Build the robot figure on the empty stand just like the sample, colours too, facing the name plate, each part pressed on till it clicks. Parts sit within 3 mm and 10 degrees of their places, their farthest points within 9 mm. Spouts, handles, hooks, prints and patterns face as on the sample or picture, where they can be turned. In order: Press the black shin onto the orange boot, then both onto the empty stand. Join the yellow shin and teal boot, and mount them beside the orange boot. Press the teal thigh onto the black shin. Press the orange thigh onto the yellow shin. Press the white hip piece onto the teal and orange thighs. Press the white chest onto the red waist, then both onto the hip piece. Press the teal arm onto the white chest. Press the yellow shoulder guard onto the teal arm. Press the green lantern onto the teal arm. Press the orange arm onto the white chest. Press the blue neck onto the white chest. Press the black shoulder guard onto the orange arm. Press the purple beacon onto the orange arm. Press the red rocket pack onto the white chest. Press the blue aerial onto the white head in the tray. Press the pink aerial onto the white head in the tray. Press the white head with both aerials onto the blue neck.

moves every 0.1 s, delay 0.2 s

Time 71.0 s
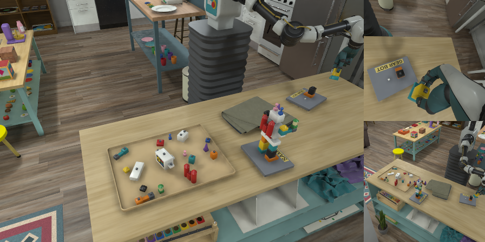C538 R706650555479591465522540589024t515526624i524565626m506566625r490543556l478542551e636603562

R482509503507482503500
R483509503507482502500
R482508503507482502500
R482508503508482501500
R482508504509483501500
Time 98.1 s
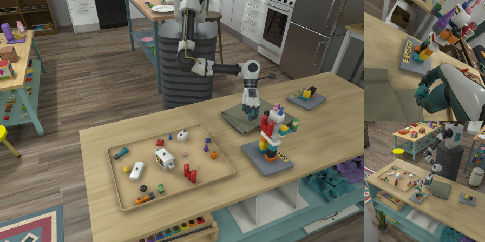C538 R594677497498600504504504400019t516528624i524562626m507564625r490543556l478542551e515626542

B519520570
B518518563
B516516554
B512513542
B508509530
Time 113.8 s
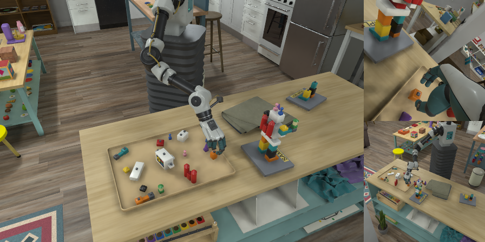C538 R536685447500600500556500417039t515520624i524574625m506574625r490540566l479539560e467617525

R499509502
R499515502
R500517501
R500516501
R501512501500500501500
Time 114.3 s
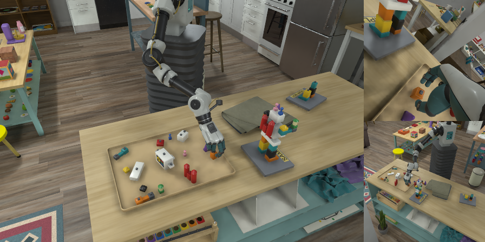C538 R535691447500600500556500417039t515520624i524574625m506574625r490540566l479539560e470621527

R500506501
hold
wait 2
Rt500505500i500496500m500495500
hold
Ri500496500
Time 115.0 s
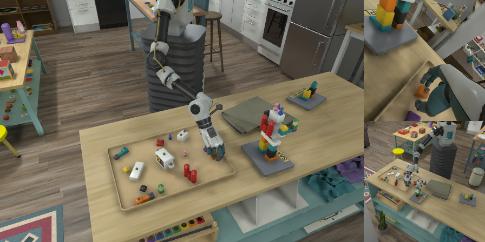C538 R535695447499600500556500417039t515520624i524574625m506574625r490540566l479539560e473623528

Rt500504500i500496500m500495500
Rt500504500i500496500m500495500
Ri500496500
Rt500504500i500496500m500495500
Rt500499500i500496500m501500500
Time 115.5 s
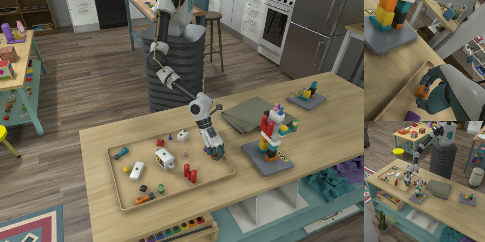C538 R535695447499600500556500417025t515527624i524567625m506566625r490540566l479539560e473623528

Ri500495500m500501500
Rt501506499i500498500m500497499r500500499l500500499
Rt502516496i499496499m499493498r500500497l500500498
Rt503525492i499493497m499489496l501500497
Ri498490496r500500497
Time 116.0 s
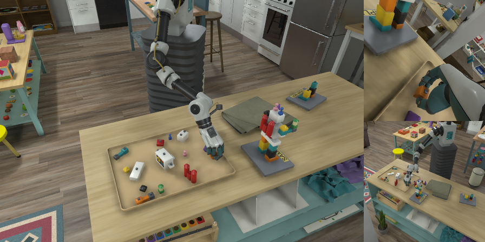C538 R535695447499600500556500417022t515527624i524564626m506564625r490540566l479539560e473623528

Rt502523492i498488496m500488495r500500497l501501497
Rt501522493r500500497
Rr500500497l500500498
Rr500500497l500500498
hold
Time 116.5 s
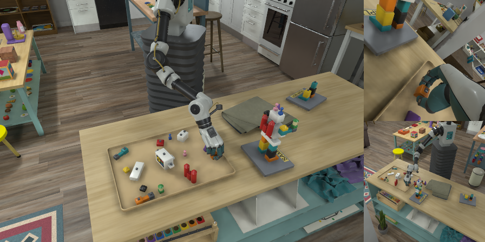C538 R535695447499600500556500417019t515530624i523564625m507564625r490540561l479540555e473623528

Ri499489497r500501497l500501498
hold
hold
R500491502r499501499l500501499
R500483501
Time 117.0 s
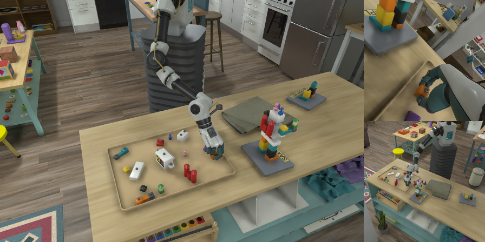C538 R535695447499600500556500417019t515529624i524564625m507564625r490541557l479540553e473623528

R500473501
R501468505500501500500r500501499l500501499
R506472520502503501500
R512480535503505502500
R514487545503506503500
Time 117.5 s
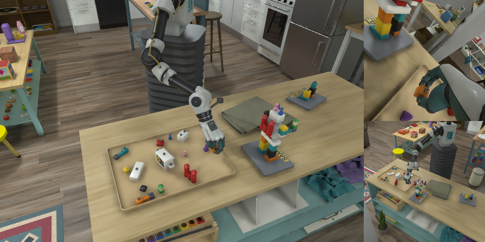C538 R537683452499600501553502416019t515529624i524564625m507564625r490542556l478542551e465617524

R514489547502508502500
R511490544501509501500
R509490538500509500500
R506490529499508500500
R504491521499506500500
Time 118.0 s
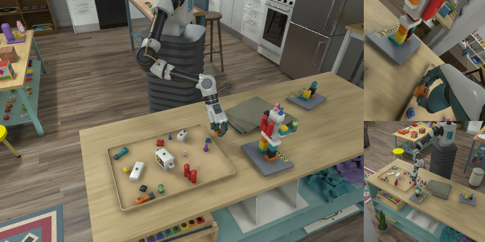C538 R542679471497600503542504409019t515529624i524564625m507564625r490542556l478542551e461620529

R502494512
R501497505500501500500
hold
hold
hold
hold
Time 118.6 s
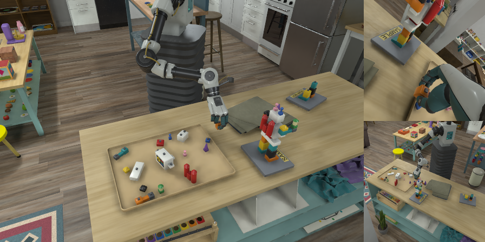C538 R543677477497600502537503407019t515529624i524564625m507564625r490542556l478542551e460622531

hold
R502498500
hold
R501499501
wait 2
B500500501
B503504508
B507510520
